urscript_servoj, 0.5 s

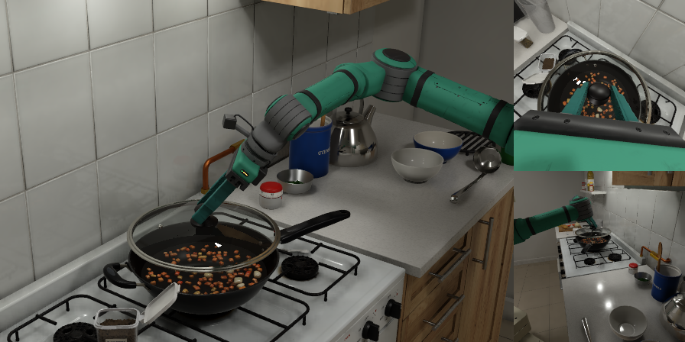R joints -43 104 -90 94 -112 72 -111, 136 774 219, 17 60 -78, 96 -28 0, 53. Camera -1392 945 983, 90 -17 -40, -17 -98 2
servoj([-0.7458, 1.8079, -1.5761, 1.6438, -1.9560, 1.2623, -1.9341])
rq_move(149)

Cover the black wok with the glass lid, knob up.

servoj([-0.7451, 1.7662, -1.5989, 1.6634, -2.0103, 1.2514, -1.9062])
rq_move(169)
